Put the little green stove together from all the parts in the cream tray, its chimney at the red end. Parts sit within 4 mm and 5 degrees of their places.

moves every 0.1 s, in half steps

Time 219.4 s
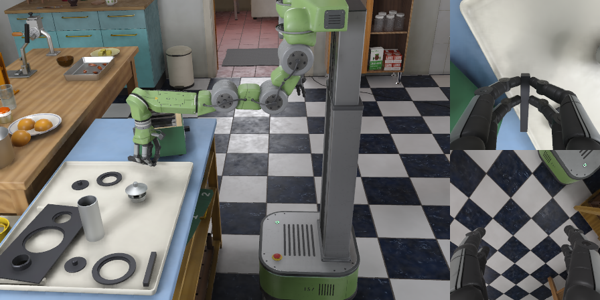C529 R579756844500600500424500435126t518426647i518574647m482574647r482426647e568693768 L416726647500600500453500412010t518513645i518487645m482487646r482513646e493664647

L502376498e492454500
L500374502e485448501
Re500498500 L500382510500498500500e485440505
L499410533500492500500e482456514
L496436561500486500500
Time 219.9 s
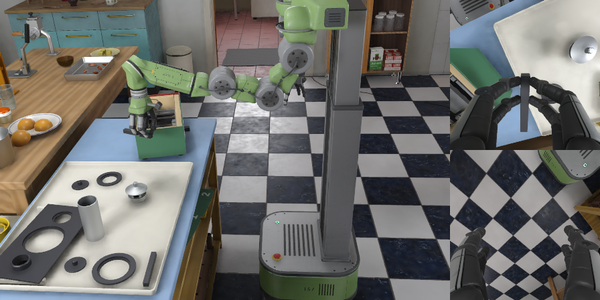C529 R579756844500600500424500435126t518426647i518574647m482574647r482426647e568692768 L416697650500600500455500411010t518513645i518487645m482487646r482513645e491652648

L496468591500478498500
Re500498500 L497486610502474500500e488488553
L505498622502472500500e493498558
L511498623502472500500e498498561
L515496622500470500500e500492562
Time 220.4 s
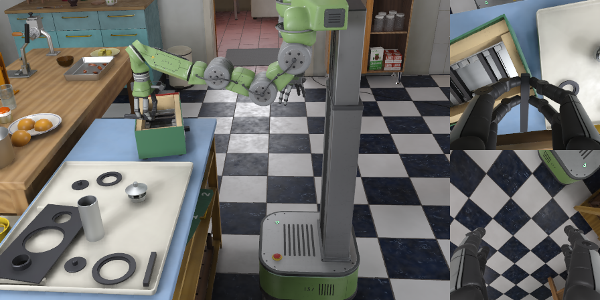C529 R579756844500600499424500435126t518426647i518574647m482574647r482426647e568692768 L416693678500600500475500403010t518513645i518487645m482487646r482513645e489648661

L522498622502470502500e502494562
L527496623502470502500e506496563
Re500500500 L532498620502472500500e507498561
L536500619502472500500
L539506609502474500500
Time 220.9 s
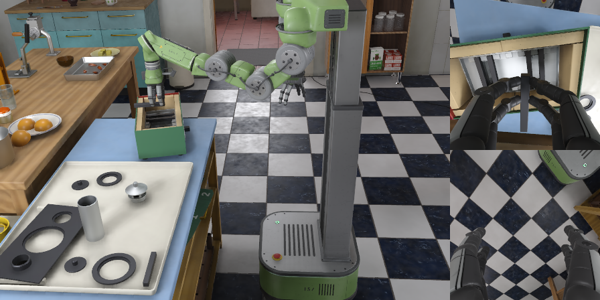C529 R579756844500600500424500435126t518426647i518574647m482574647r482426647e568692768 L422693710500600500501500400010t518513645i518487645m482487646r482513645e491646677

L534530584500480500500
L526556555502486500500
L517580526
L506588508
L500576498
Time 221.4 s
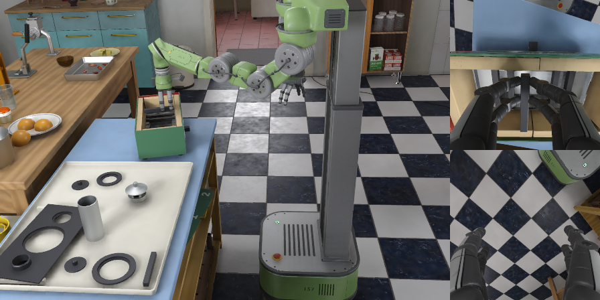C529 R579756844500600500424500435126t518426647i518574647m482574647r482426647e568692768 L428709724501600500512500401010t518513645i518487645m482487646r482513645e493653684

L501556496500500502500
L503530497
L502512498
L502502498
hold
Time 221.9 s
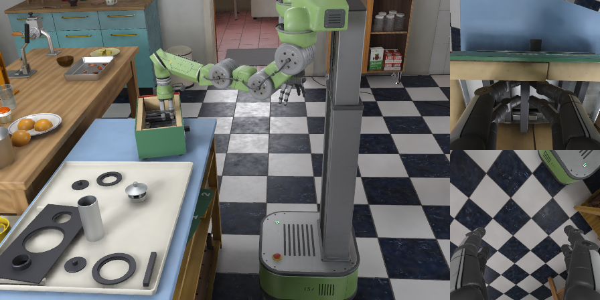C529 R579756844500600499424500435126t518426647i518574647m482574647r482426647e568692768 L428717724500600500513500401010t518513645i518487645m482487646r482513645e494658684

hold
L501496496
hold
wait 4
L503506497502498502500
L503514495
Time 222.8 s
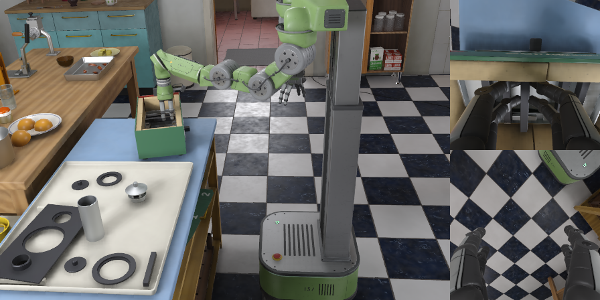C529 R579756844500600499424500435126t518426647i518574647m482574647r482426647e568692768 L428719723500600500513500401010t518513645i518487645m482487646r482513645e494658683

L503522495
L502522498
L502518498
L502510498
hold
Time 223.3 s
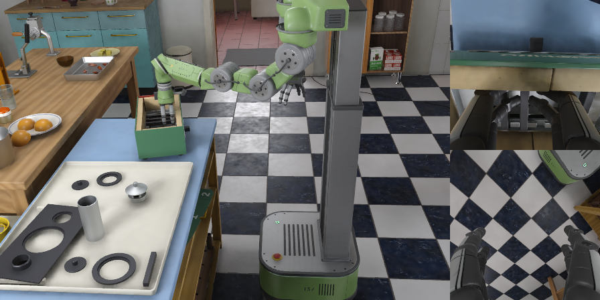C529 R579756844500600500424500435126t518426647i518574647m482574647r482426647e568692768 L428722723499600500513500401010t518513645i518487645m482487646r482513645e494661683

hold
hold
Le504516499
hold
hold
hold
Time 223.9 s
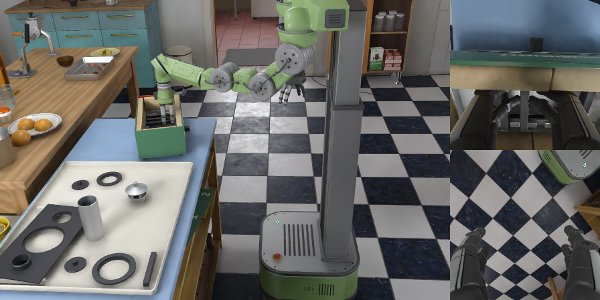C529 R579756844500600500424500435126t518426647i518574647m482574647r482426647e568692768 L428722723500600500513500401010t518513645i518487645m482487646r482513645e494661683

L502506498t500492497i500511496m500512496r500488496
Lt499500500i500501500m500501500r500499500
Lt500501500i500499500m500499500r500501500
Lt500502500i500498500m500499499r500501499
Lm500499499r500501499
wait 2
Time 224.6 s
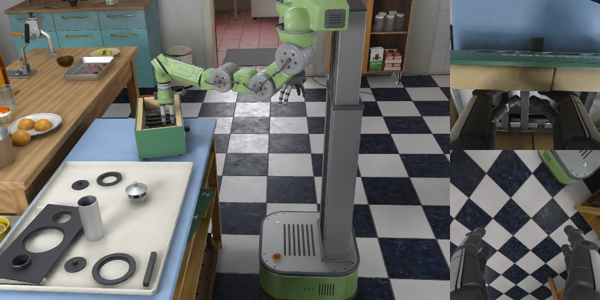C529 R579756844500600499424500435126t518426647i518574647m482574647r482426647e568692768 L428722723499600500513501401013t518514645i518485645m482484646r482516645e494662683

Lt500502501
L503500497
L503490497i500499501
L503482497
L502482498
L502488498i500499500m500499500r500501500
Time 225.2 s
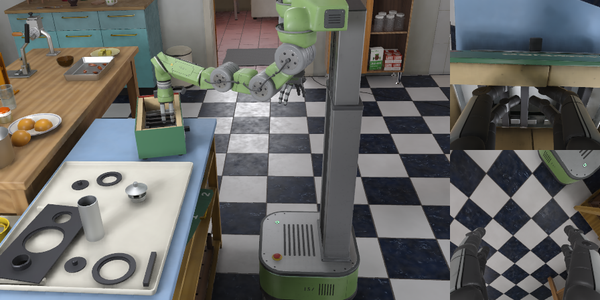C529 R579756844500600499424500435126t518426647i518574647m482574647r482426647e568692768 L428720723499600500513500401016t518516646i518484646m482484646r482516645e495661683

Lt500501501m500498501r500502501
Lt500502501i500498501
hold
hold
Lt500505501i500495501m500495501r500505501
Lt500526504i500474504m500474504r500526504
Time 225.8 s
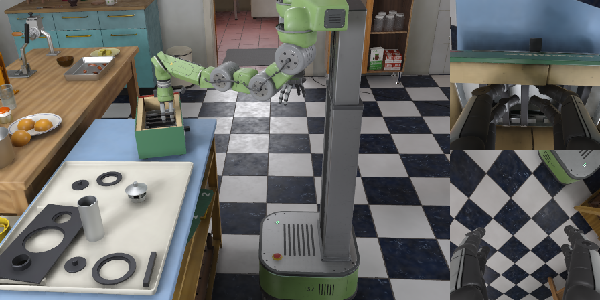C529 R579756844500600499424500435126t518426647i518574647m482574647r482426647e568692768 L428720723499600500513500401021t518519647i518482647m482482647r482518646e494660683

Lt500554499i500443498m500446499r500554499
Lt500566487i500432487m500429486r500571486
Lt500553481i500437483m500436483r500562478
Lt500534480i500441482m500457479r500539480
Li500442476
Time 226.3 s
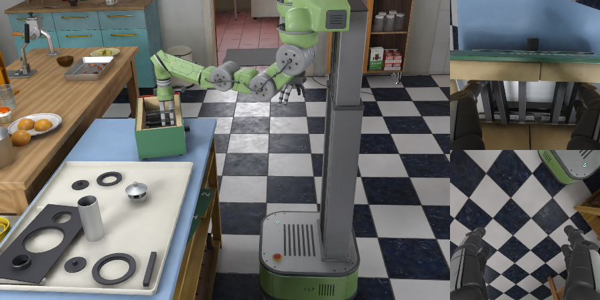C529 R579756843500600500424500435126t518426647i518574647m482574647r482426647e568692768 L428719722499600501513501401126t518591635i518418642m482406635r482596633e494660683

Li500477485
Li500491493
Lt500497502i500502501m500502501r500498501
Re500498500 L504486493t500479514i500511507m500508505r500491505e500504500
L503472497t500489508i500513508m500513508r500487508
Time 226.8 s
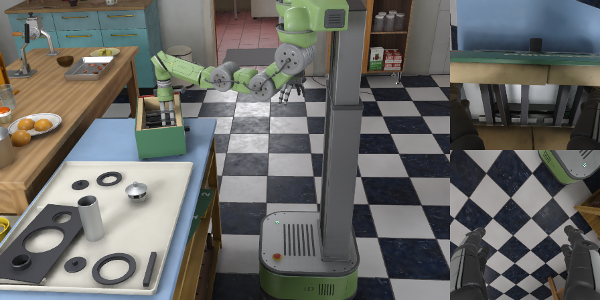C529 R579756844500600500424500435126t518426647i518574647m482574647r482426647e568692768 L428719723499600500513501401126t518592635i518402631m482403632r482598631e494661683

L502446500t500491506i500513508m500513508r500487508
L500418500t500493505i500512508m500511508r500488509
L499392496t500491506i500512508m500511507r500488508
L497380487t500492505i500511507m500511507r500488507
L487386466500498500500t500501499i500502501m500504502r500496502
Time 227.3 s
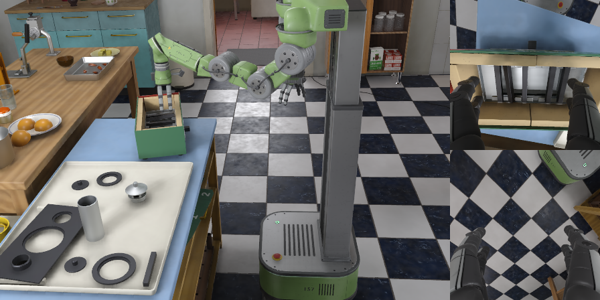C529 R579756844500600499424500435126t518426647i518574647m482574647r482426647e568692768 L427697722499600500513501401126t518577645i518420643m482420643r482580643e493648683

Re500498502 L476408443t500496501i500509503m500510504r500490504e478450479
Re500496502 L462446415500496498500t500501500i500502502m500503502r500498502e471480465
L452480395500494500500t500499501i500502502r500498502
L453506381500494500500t500499501i500501501m500499500
L459518376500494500500
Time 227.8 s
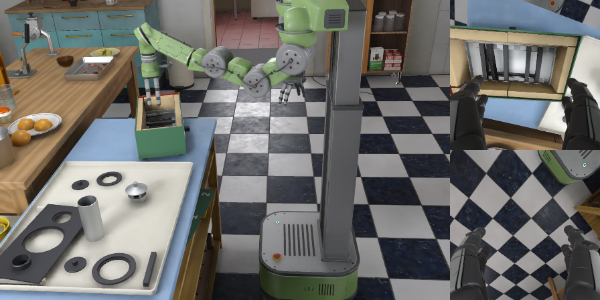C529 R579756844500600499424500435126t518426647i518574647m482574647r482426647e568691768 L417685701499600501517501401126t518576645i518424645m482425646r482576646e487643673

L465522375498494500500
L471524376498494500500
L477524376500494500500
L480524372500492500500
L486526372
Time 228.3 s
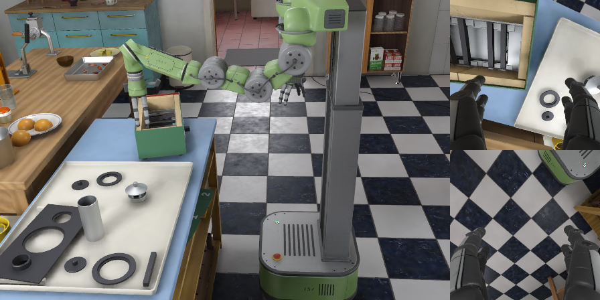C529 R579756844500600499424500435126t518426647i518574647m482574647r482426647e568691768 L409692669500600501523501403126t518575646i518426646m482425646r482576646e484647657

L492524373498494502500
L498524372500494502500
L503524371500492500500
L508524373500494500500
L515524372498494500500
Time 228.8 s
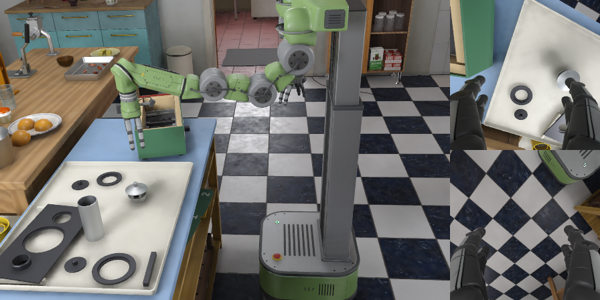C529 R579756844500600499424500435126t518426647i518574647m482574647r482426647e569691768 L408698636500600501528501404126t518575646i518426646m482425646r482576646e484652641

L521526373498494500500
L524524374498494500500
L530524378500494502500
L536524379500494502500
L544524381500492500500
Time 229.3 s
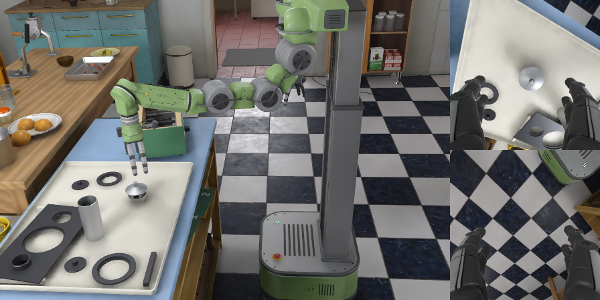C529 R579756844500600500424500435126t518426647i518574647m482574647r482426647e568691768 L415705604499600501533501406126t518575646i518426646m482425646r482576646e488657626

L547522382498494500500
L551524384498494500500
L557524386498494500500
L562524391500494500500
L565524394500494500500
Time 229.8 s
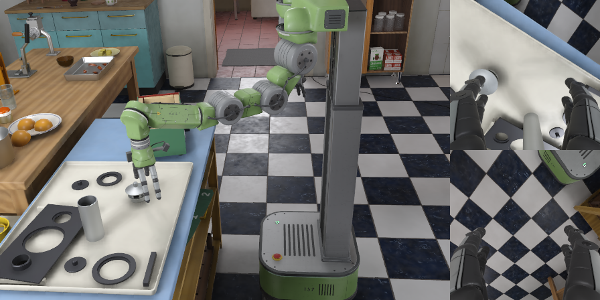C529 R579756844500600500424500435126t518426647i518574647m482574647r482426647e568691768 L428712574500600501538501408126t518575646i518426646m482425646r482576646e494661612

L568526399500494500500
L571530403498494500500
L571538414498494500500
L564546426498494502500
L549546446
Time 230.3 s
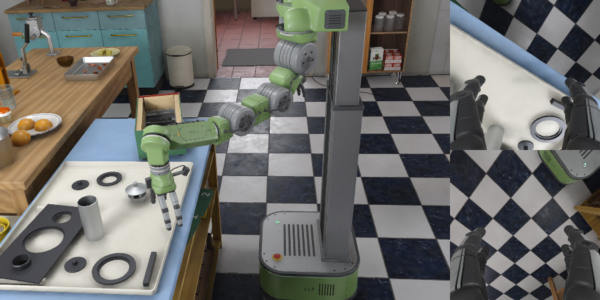C529 R579756844500600500424500435126t518426647i518574647m482574647r482426647e568691768 L445721551500600501543501410126t518575646i518426646m482425646r482576646e503667601

L535542465500498500500
L519528482
L510514494
hold
hold
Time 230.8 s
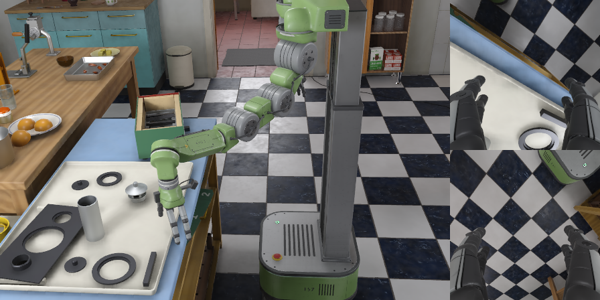C529 R579756844500600500424500435126t518426647i518574647m482574647r482426647e568691768 L450728545500600501544501410126t518575646i518426646m482425646r482576646e506670598

hold
L502500500
hold
hold
B504504500
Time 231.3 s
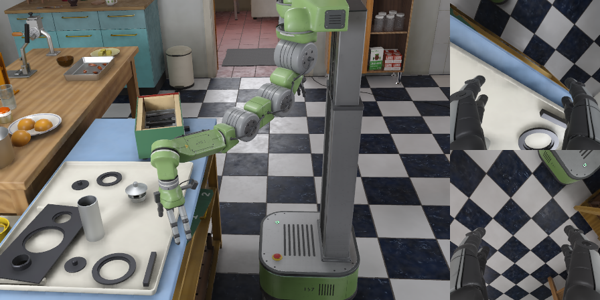C529 R579756844500600500424500435126t518426647i518574647m482574647r482426647e568691768 L450728545500600501544501410126t518575646i518426646m482425646r482576646e506670598

B512512500
B522523499
B531533499
B537540499
Re500510500 Le502510502 B542545499
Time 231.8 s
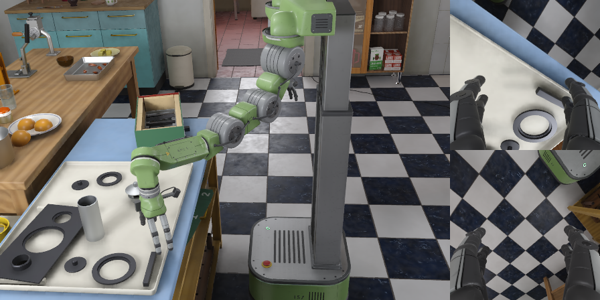C529 R564756830500600500424500435126t518426647i518574647m482574647r482426647e556691757 L434728533500600501544501410126t518575646i518426646m482425646r482576646e492670587

B544547499
B543546499
B539542499
B534536499
B526528499
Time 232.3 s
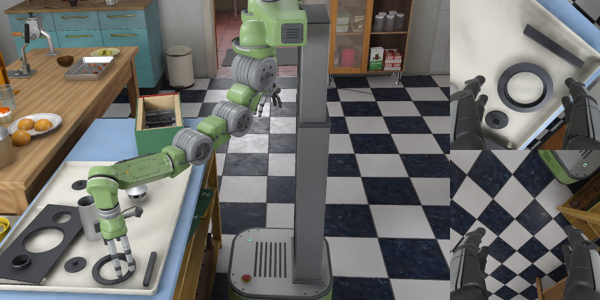C529 R542756810500600500424500435126t518426647i518574647m482574647r482426647e533693736 L411728513500600501543501410126t518575646i518426646m482425646r482576646e469670567

B517519500
Le500506502 B508508500
hold
hold
hold
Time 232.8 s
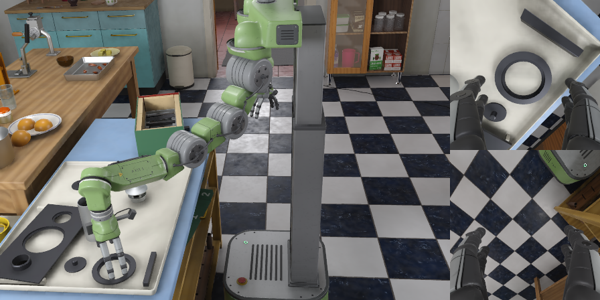C529 R539756808500600499424500436126t518426647i518574647m482574647r482426647e528693733 L408727511499600500543501410126t518575646i518426646m482425646r482576646e464671563

hold
Le500506502
hold
hold
hold
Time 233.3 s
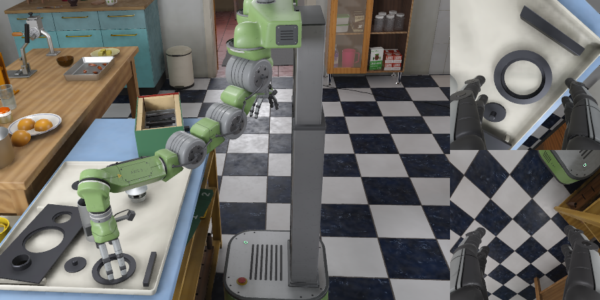C529 R539756808500600500424500435126t518426647i518574647m482574647r482426647e528693732 L408728511500600501543501410126t518575646i518426646m482425646r482576646e464671563

hold
hold
L501500504
L500500508
hold
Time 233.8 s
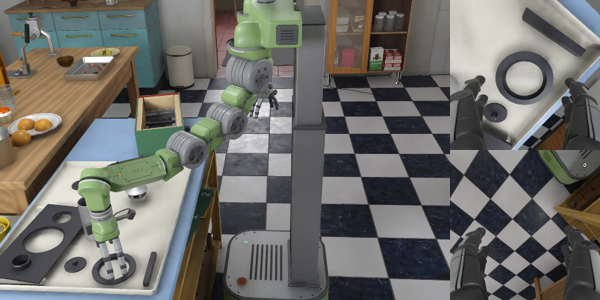C529 R539756808500600500424500435126t518426647i518574647m482574647r482426647e528693732 L408728512500600501543501410126t518575646i518426646m482425646r482576646e464672564

L503498505498500500500
hold
hold
hold
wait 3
L502498502
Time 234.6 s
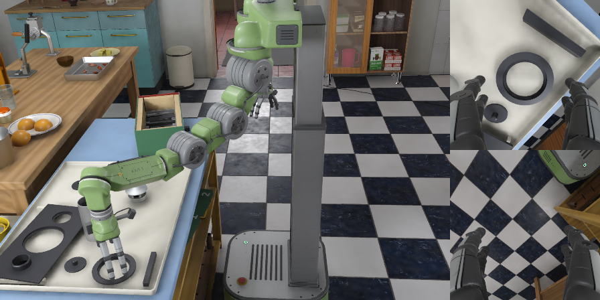C529 R539756808500600500424500436126t518426647i518574647m482574647r482426647e528693732 L408728512500600500543500410126t518575646i518426646m482425646r482576646e464672564

L501498504
hold
hold
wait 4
L502506498
L502516498
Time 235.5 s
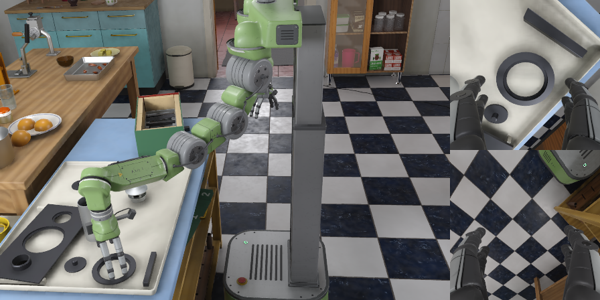C529 R539756808500600500424500436126t518426647i518574647m482574647r482426647e528693732 L408729512500600500543500410126t518575646i518426646m482425646r482576646e464672565

L502528498
L502536498
L502536498
L502528500500500500500
L502516500
